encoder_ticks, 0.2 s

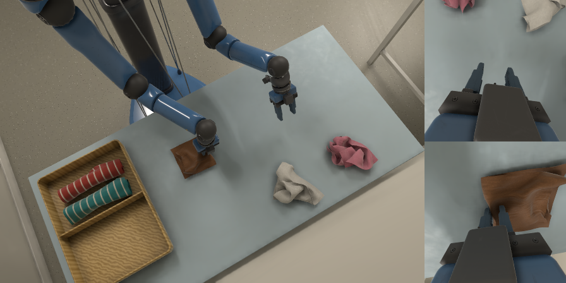R joints -27 29 67 -4 -98 28, 549 10 14, 0 -8 -100, -1 -100 8, 19. L joints 19 15 100 10 -86 -18, 601 357 101, 50 0 -86, -1 -100 0, 50. Torso joints 674. Base. Camera 932 -107 1318, -29 12 -95, 49 87 -4
1737,2379,2811,2004,932,2363,19,2266,2216,3182,2158,1073,1843,50,674,0,0,2048

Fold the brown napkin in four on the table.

1741,2376,2814,2005,933,2359,16,2265,2216,3182,2157,1073,1843,50,674,0,0,2048
